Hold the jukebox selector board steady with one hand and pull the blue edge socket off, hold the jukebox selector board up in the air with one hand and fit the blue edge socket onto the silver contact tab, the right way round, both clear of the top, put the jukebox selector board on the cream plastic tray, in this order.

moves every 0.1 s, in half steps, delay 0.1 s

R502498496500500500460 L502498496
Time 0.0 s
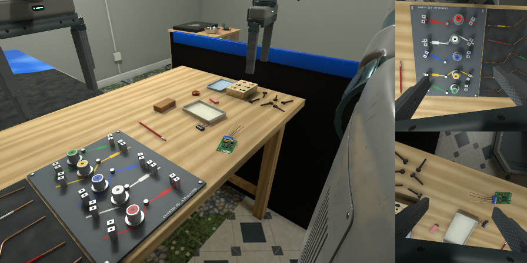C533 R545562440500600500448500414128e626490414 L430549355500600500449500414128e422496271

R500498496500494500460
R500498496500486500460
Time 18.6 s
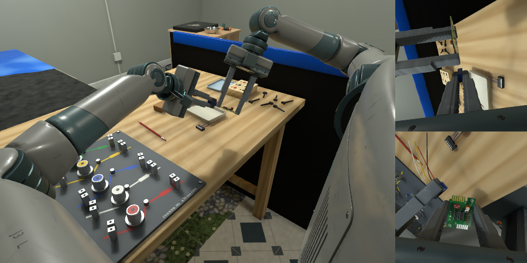C533 R518584408461584463592531476049e624556429 L508584420561553559462585463008e431557303

R502496496446618448500 L497496501
R502498496446618448500 L496498503
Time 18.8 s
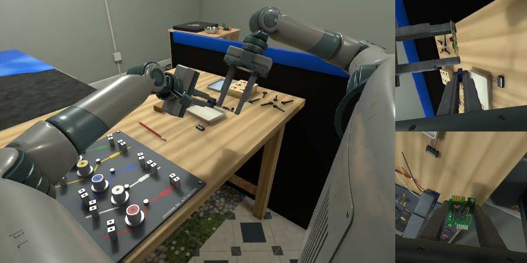C533 R518584408461585463582513444049e624555429 L507584420561553559462585463008e431557303

R501498498446618448500 L496498503
R499498497446620448500 L496498503499500502500
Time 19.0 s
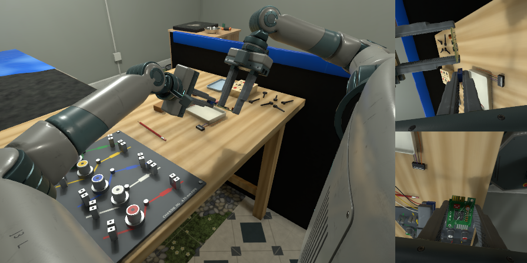C533 R518584407462585463561493421049e624554429 L507584421561553560462585464008e431557303

R499498497446620448500 L495496502
R502498496447618451500
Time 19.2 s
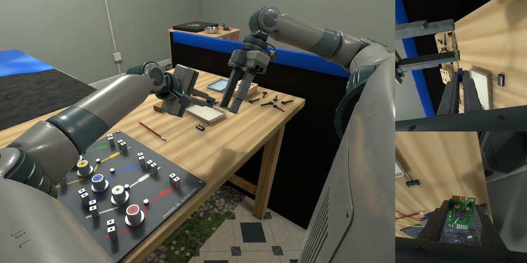C533 R518584408462585463531474408049e624553430 L507584421561553559462585464008e432558303

R502498496450612452500 L496496500
R502498496455602457500 L498498499
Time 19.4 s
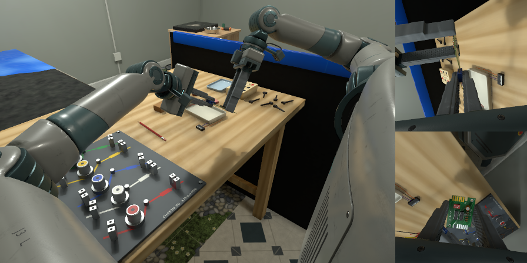C533 R518584408462585463496459409049e625553430 L506584421560553559461585463008e432557304

R501498498462582465500 L502498496
R501496498471562474500 L505498494
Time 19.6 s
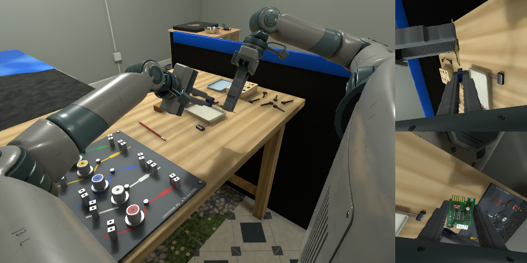C533 R518584407461585463472451417049e625553429 L506584421560553559461585463008e432557304

R501496498481538484500 L507498490
L507498490e498494499
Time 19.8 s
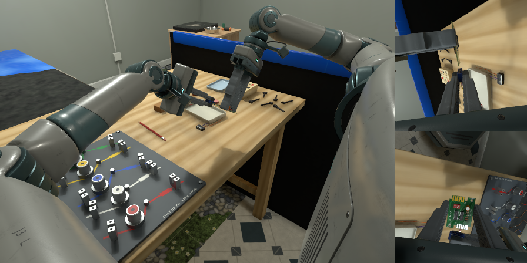C533 R518584408461585463446447434049e625553429 L506584421560553559461585463008e432557304

hold
hold
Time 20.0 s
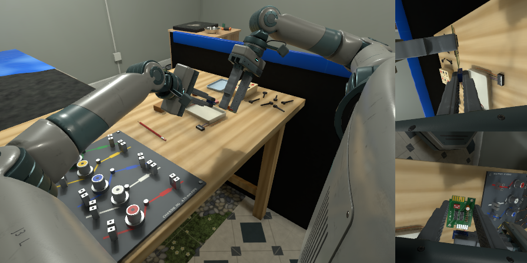C533 R518584408461585463440447441049e625552429 L507584421560553559461585463008e431557303

L503498495
hold
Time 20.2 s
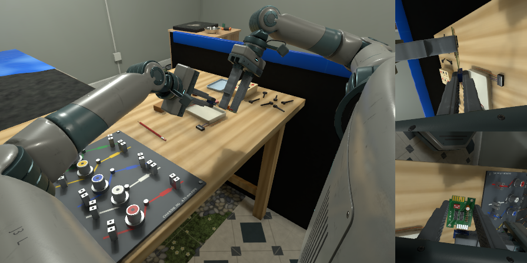C533 R518584408462585463439447441049e625552429 L507584421560553559461585463008e431556303

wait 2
L504498496
L505496494
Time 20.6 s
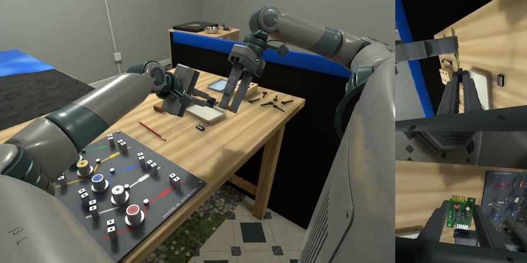C533 R518584408462585463439447441049e625552429 L507584420560553559461584463008e431556303

L508498493
L507496490
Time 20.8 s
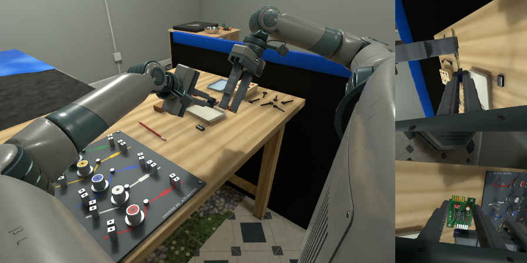C533 R518584408462585463439447441049e625552429 L507584420560553559461584463008e431556303

L507498490
L507498490
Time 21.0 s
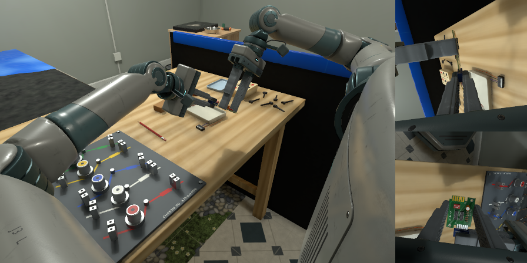C533 R518584408462585463439447441049e625552429 L508584420560553559461584463008e431556303

L510498489
L511498488
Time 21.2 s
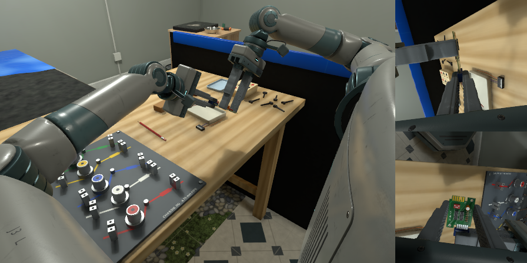C533 R518584407462585463439447441049e625552429 L508584419560553560461585463008e431556303

L511498488
R498498499502502501500
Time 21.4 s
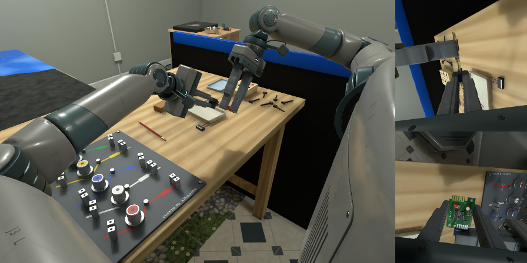C533 R518584407462585463439447441049e625552429 L509584419560553560461585463008e430555303

hold
hold
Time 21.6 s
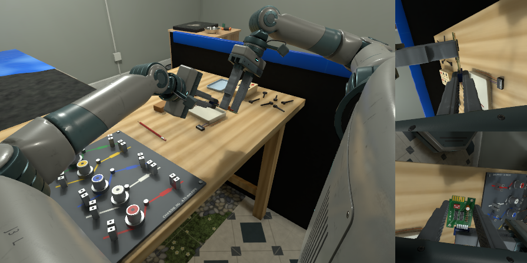C533 R518584407462585462439447441049e625552429 L509584419559554560461584463008e430555302

hold
L513496488
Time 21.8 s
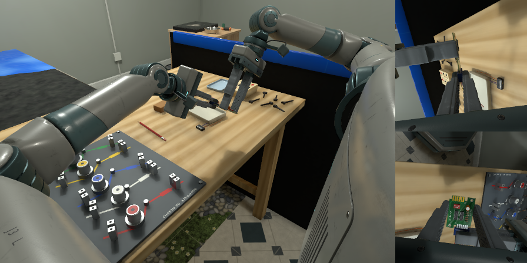C533 R518584407462585463439447441049e625552429 L509584418559554560461584463008e430555302

L517496484
L522496480
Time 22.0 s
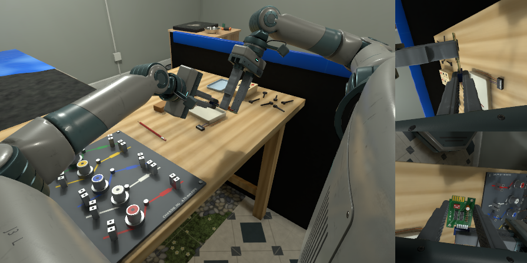C533 R518584407462585462439447441049e625552429 L509584418559554560461584463008e430555302

L524496479
L525496477
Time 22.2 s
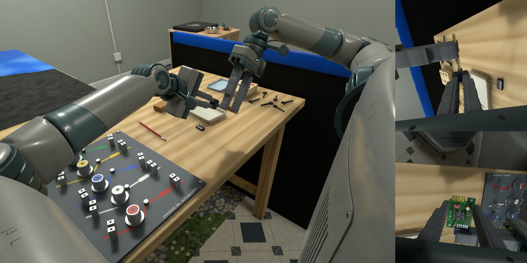C533 R519584407463585462439447441049e625552429 L509584418559554561461584463008e430555302

L524496479
hold
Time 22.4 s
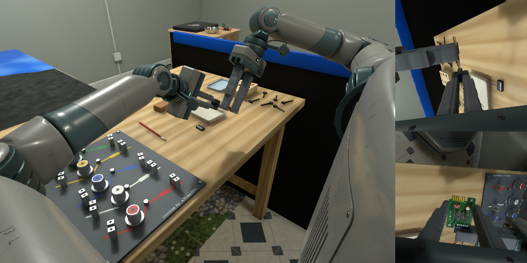C533 R519584406463585462440447441049e625552429 L510584417559554561461584463008e430554302

hold
hold
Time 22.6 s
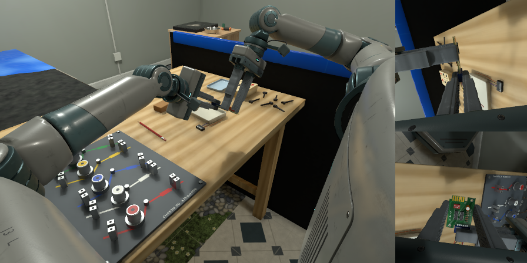C533 R519584406463585462440447440049e625552429 L510584417558554561461584463008e429554301

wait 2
L513496491
L506496496
L501496503
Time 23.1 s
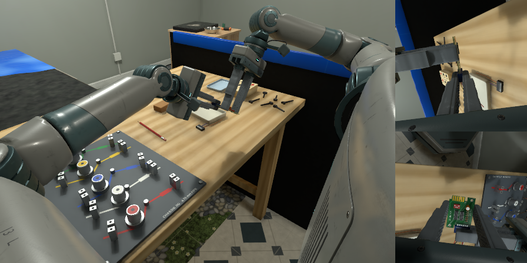C533 R519584406463585462440447440049e625552429 L510584417558554561461584463008e429554301

L497496505
L496496507
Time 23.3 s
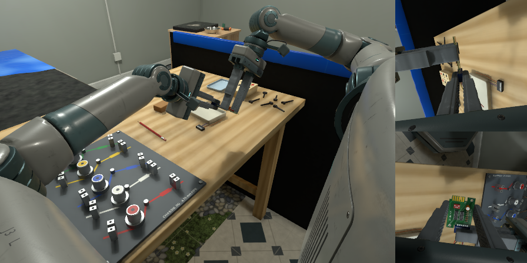C533 R519584407463585462439447441049e625552429 L510584417559554560461584463008e430555302

L496496504
L496496503
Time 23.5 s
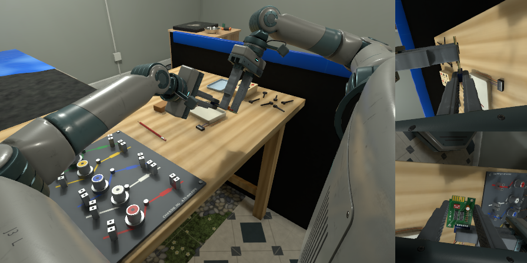C533 R518584407462585463439447441049e625552429 L510584418560554559461584463008e430555302

hold
hold
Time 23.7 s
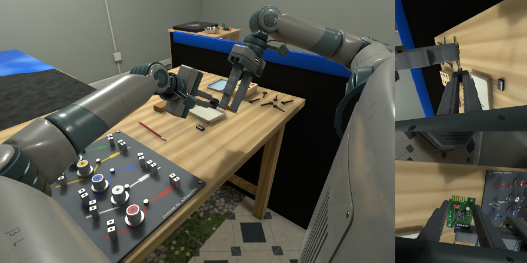C533 R518584408461585464439447442049e625552429 L509584418560554559461584463008e430556303

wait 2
L502498496
L503498495500498500516
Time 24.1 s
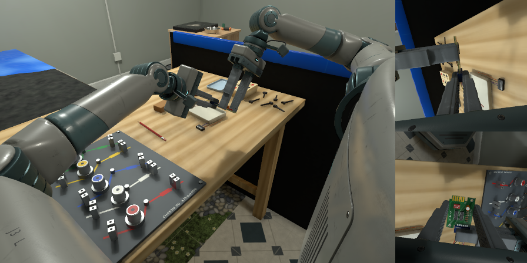C533 R518584408461585464439447442049e625552429 L509584418560554559461584463008e431556303

hold
L503498495
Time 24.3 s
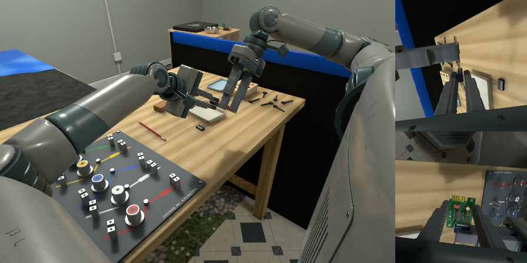C533 R518584408461585464439447441049e625552429 L509584418560554559461584463024e430556302

hold
hold
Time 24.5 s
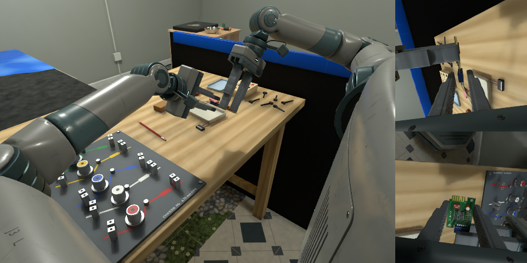C533 R518584407461585463439447441049e625552429 L510584418560554560461584463024e430555302

L497494492
L491488487
